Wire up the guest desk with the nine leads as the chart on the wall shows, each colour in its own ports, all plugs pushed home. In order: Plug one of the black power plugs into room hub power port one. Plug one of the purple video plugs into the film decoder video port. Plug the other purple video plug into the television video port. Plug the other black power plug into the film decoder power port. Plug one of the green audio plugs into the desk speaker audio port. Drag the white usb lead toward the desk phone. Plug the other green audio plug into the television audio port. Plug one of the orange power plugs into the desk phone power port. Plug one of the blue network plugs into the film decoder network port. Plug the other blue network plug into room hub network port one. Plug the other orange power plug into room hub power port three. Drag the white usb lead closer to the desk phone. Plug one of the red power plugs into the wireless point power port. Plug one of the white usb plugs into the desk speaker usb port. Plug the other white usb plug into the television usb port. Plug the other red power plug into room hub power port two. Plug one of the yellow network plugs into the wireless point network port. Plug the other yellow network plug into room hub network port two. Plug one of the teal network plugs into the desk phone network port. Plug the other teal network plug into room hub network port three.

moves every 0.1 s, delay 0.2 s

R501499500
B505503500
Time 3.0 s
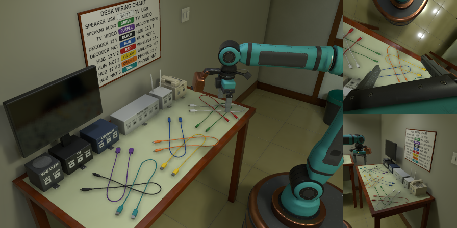C533 R554668528500600500508500400110

B516510500
B529518500
B538523500
B538523500
B530518500
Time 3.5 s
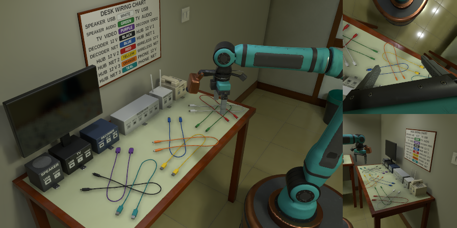C533 R546668523500600500508500400110

B516510500
hold
hold
hold
hold
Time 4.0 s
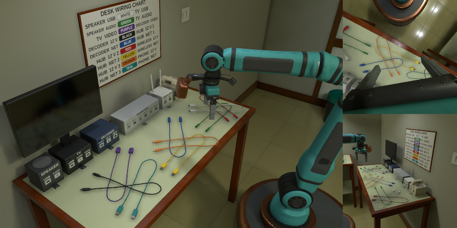C533 R537667515500600500508500400110

hold
hold
R500499499500503502460
R496500497500506504460
R487502492500510507460
R475505487500513509460
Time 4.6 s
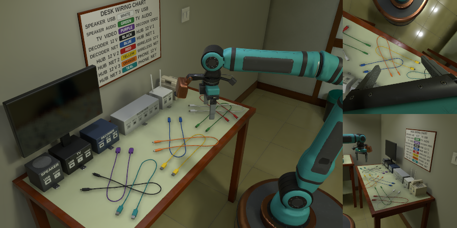C533 R536668515500600500508500400110

R461508479500515510460
R450510473501515510460
R443511469501514510473
R440512468501513509500
R440512467501511508500
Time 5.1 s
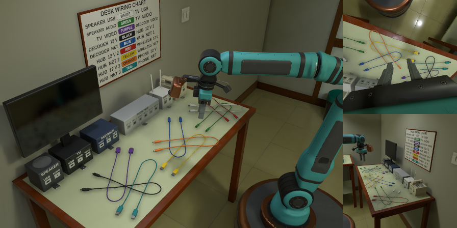C533 R526670510489599502491500400030

R439512467501510507500
R439513467501509507500
R439513467501508506500
R440513467501508506500
R440514467502509506500
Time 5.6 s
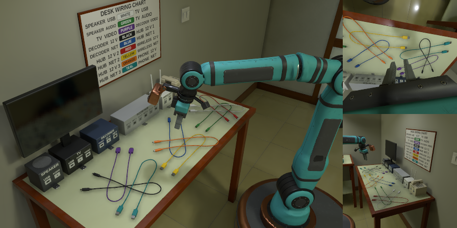C533 R501675497480598506475501403022

R440515467502510507500
R440516468502510508500
R442518469503512508500
R444520470504513509500
R452522474504514509500
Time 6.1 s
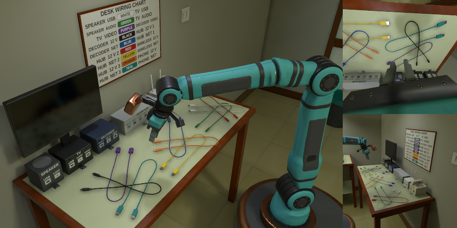C533 R477681484473596512462501407022

R462522479505514509500
R476518486504513508500
R487513492504510507500
R495508496502506505500
hold
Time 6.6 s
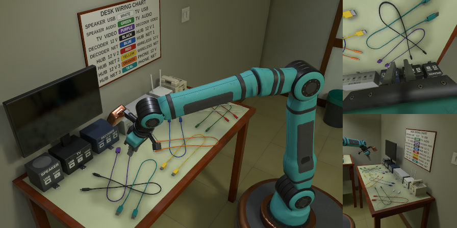C533 R458690474466591523445501416022

R500501501
hold
hold
hold
hold
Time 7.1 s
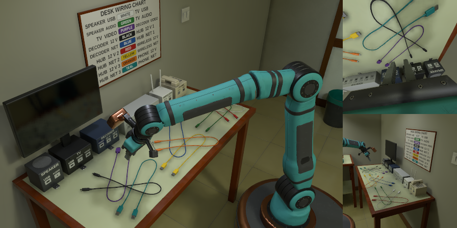C533 R456693473463589527441500419022

hold
hold
R502498501
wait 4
R494501502499498499500
R485504505499496498500
R471509509498494497500
R458514513498493496500
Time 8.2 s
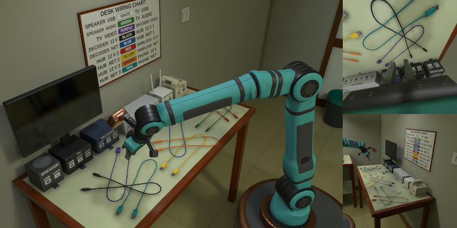C533 R456692473463589526441500419022

R448518516498494497500
R442521518498494497500
R439523519498495498500
R440525518498494498500
R445527517498494498500
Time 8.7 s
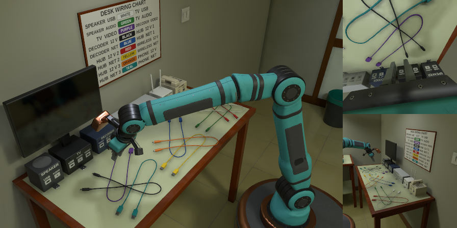C533 R440698478466592521448500414022

R454529514499494497500
R467528510499494497500
R479525506499495498500
R490517504499496499500
hold
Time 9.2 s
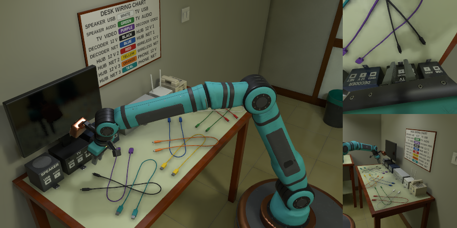C533 R419710484468593516456501410022

hold
R500500500
hold
hold
hold
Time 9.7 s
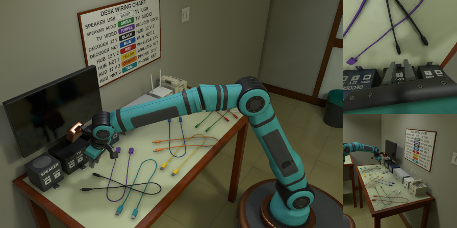C533 R416714485469594514459500409022

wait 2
R501503500501500503500
R502508500503500506500
R503515500505501510500
R503521499505501513500
R503525499505500513500
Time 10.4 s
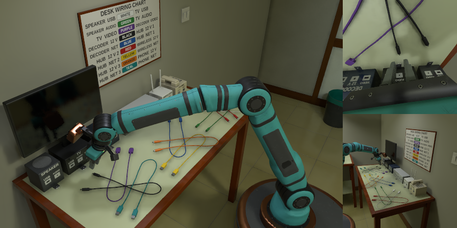C533 R416716485466593516459500409022

R503526499504500511500
R503523499503500507500
R502518499502500504500
R501511500
R501505500
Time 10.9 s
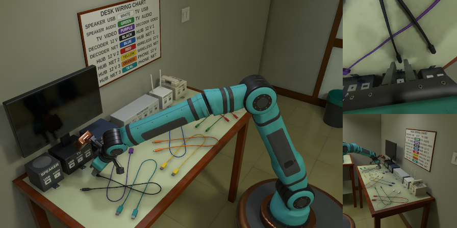C533 R417726485453585522458500409022

hold
hold
hold
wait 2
R501499500500500500478
hold
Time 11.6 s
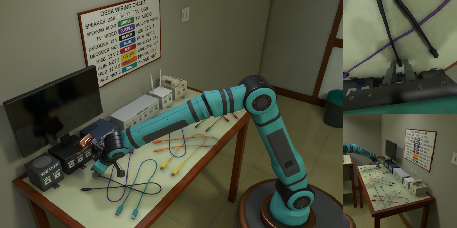C533 R417728485452585522458500409022

hold
hold
R501493500
R502483500
R506469500500501500500
R512455500
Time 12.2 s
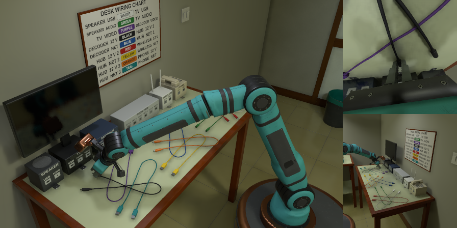C533 R417728485452585522458500409010

R521445500500502500500
R531440500500502500500
R539440500500502500500
R546442500500502500500
R551446500500502500500
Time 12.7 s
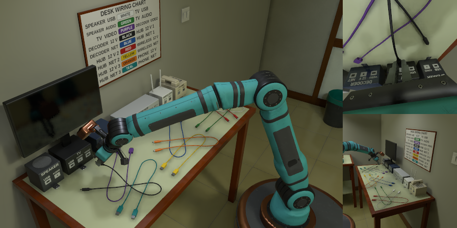C533 R424709485452585523456500410010

R555449500500502500500
R558453502500502500500
R561457506500502500500
R564463512500502500500
R565470519500502500500
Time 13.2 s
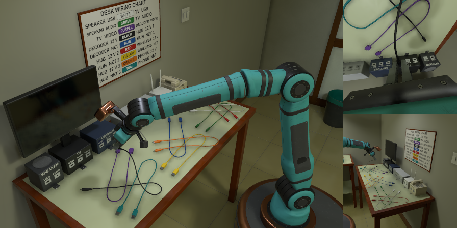C533 R444689485452585524454500411010

R566478526500502499500
R565486532500502499500
R563493538500502499500
R561499542500503500500
R558504546
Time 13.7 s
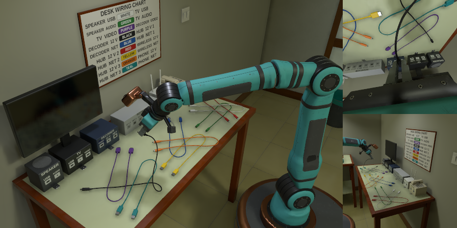C533 R470679494453585525452500412010

R556509548
R553513551501502499500
R551517552
R548519553501502499500
R546521554500502500500
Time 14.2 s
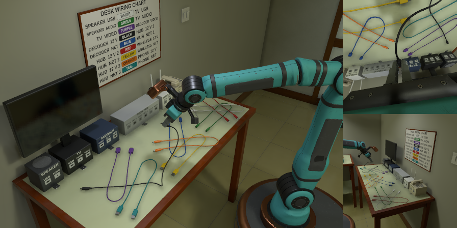C533 R493682513454585526450499414010

R542524556500503500500
R537527558
R523530557501503499500
R503533554501503499500
R478532544501503499500
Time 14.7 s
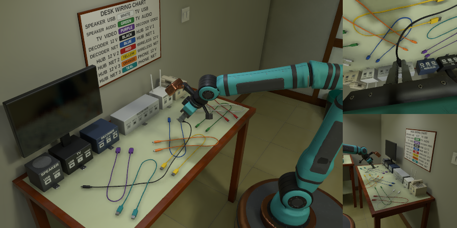C533 R509692535455585527447499415010

R456529529501503500500
R441523514
R433518504500502501500
R430517500500502501500
R429517499
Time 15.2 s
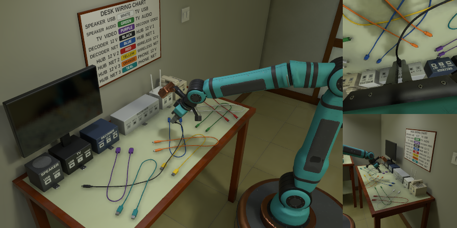C533 R497704549457585530444501417010

R430518503500502500500
R431519506
R435520511500502501500
R442521515
R452519516
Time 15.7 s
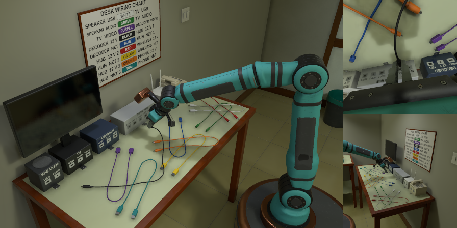C533 R469711550458585531442500419010

R464516516500501501500
R476511513
R487506508
hold
hold
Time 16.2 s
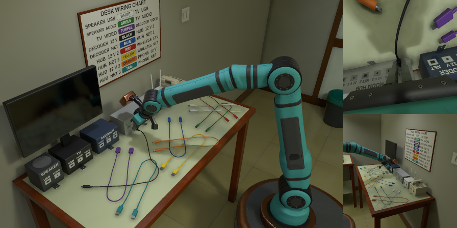C533 R452719556458585531441500420010

hold
hold
hold
hold
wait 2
R501498498
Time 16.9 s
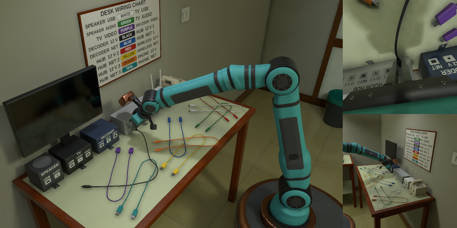C533 R451719557457585531440500420010

hold
hold
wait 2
R499498500
R497498501
R495499502
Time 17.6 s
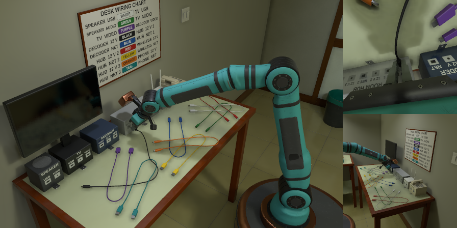C533 R451719556457585531440500420010

R494499503
R494498503
R495498503
R495498504
R495498504
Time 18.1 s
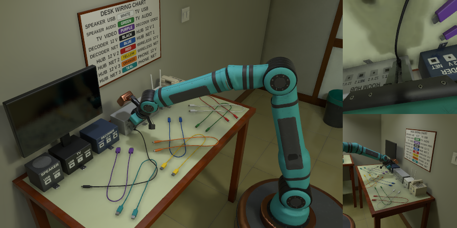C533 R449719557458585531440500420010

R494498504
R493498504501500500500
R493498504
hold
hold
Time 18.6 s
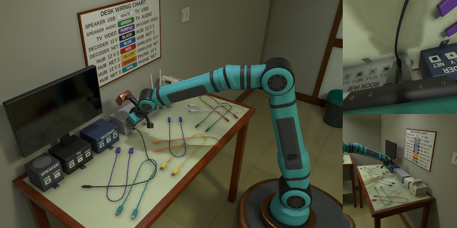C533 R447719559459586531440500420010

R497499501
R498499500
R499499499
hold
hold
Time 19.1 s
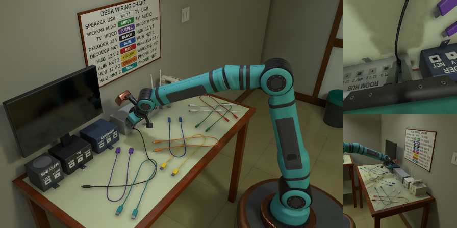C533 R447719559460586531440501420010

hold
R498498501
R497498502
R495498504
R493498505
hold
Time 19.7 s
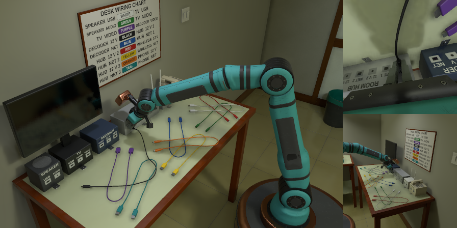C533 R447719559459586531440501420010

hold
R495498502
R497498501
R498498501
R498498501
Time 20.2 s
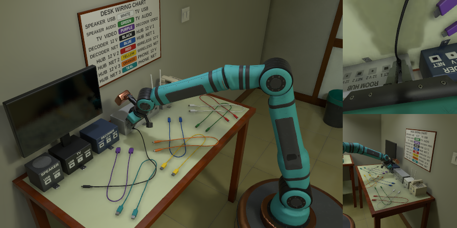C533 R447719559460586531440501420010

hold
hold
R501498500500500500500
hold
hold
hold
R501498499
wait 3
R501498499500500500514
hold
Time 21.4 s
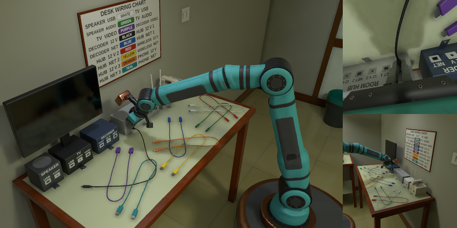C533 R447719559459586531440501420010

hold
hold
hold
R502500498501500501500
R503501496501500502500
R503501496
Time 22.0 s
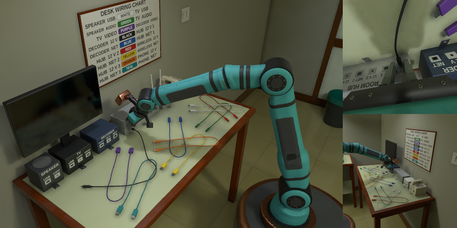C533 R447719559459586531440501420024

hold
R502499499500500501500
hold
hold
hold
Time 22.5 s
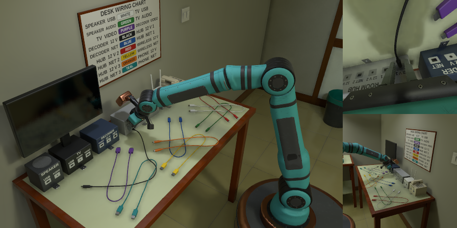C533 R447720558458585532440500420024

R501499499500500500476
hold
hold
hold
hold
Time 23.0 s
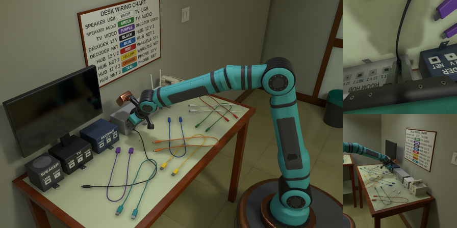C533 R448720558458585531440500420010

hold
R499498500
R498498501
R496498503
R494499504
R492499505
hold
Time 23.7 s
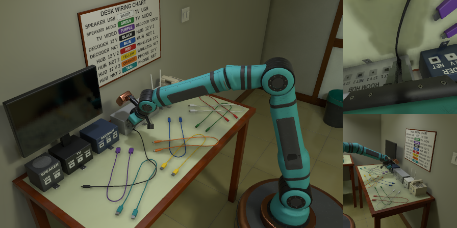C533 R448719558459586531440500420010

hold
R498499501
R500499499
hold
hold
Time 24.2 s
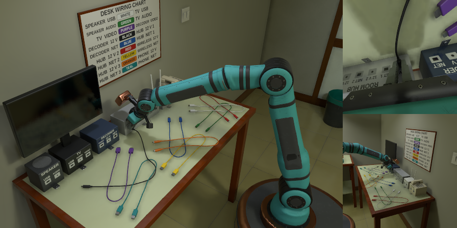C533 R447719559459586531440500420010

R500499499
hold
hold
R501498499500500500500
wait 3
R501498499500500500521
hold
hold
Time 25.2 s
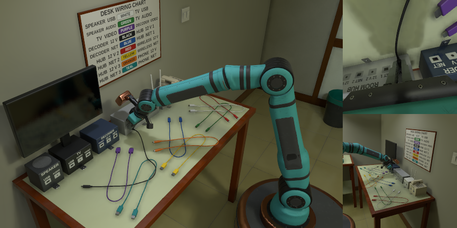C533 R447720559458585531440500420010

hold
R501496499500501501500
R503490497500503501500
R505482493500507500500
R507474488499512499500
R508470483499516498500
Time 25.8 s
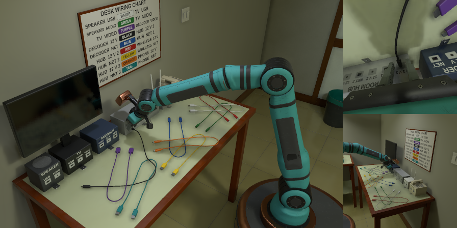C533 R447719559458585532439500421031

R509470477498519497500
R508474472497521497500
R506480467497522497500
R504487464497523497500
R502494461497523498500
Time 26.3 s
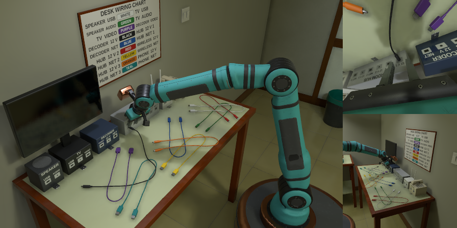C533 R450709552468587538424500435031

R501499459497523498500
R500502460496523498500
R500506464496522498500
R499509468496522498500
R500512473496522499500
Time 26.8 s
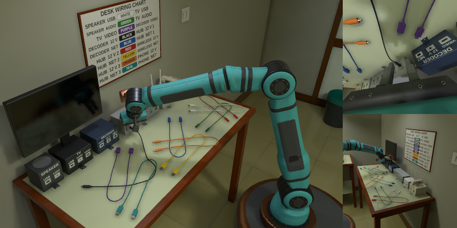C533 R450706537483589541407500463031

R500514479496521499500
R500514486496518499500
R501512492497514499500
R501511496498511499500
hold
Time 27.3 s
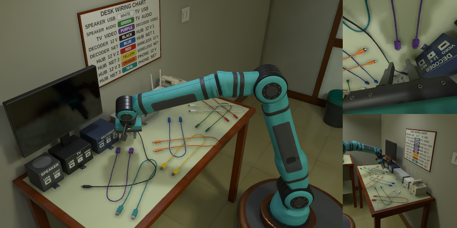C533 R450711527496592539400500492031

hold
hold
hold
hold
hold
hold
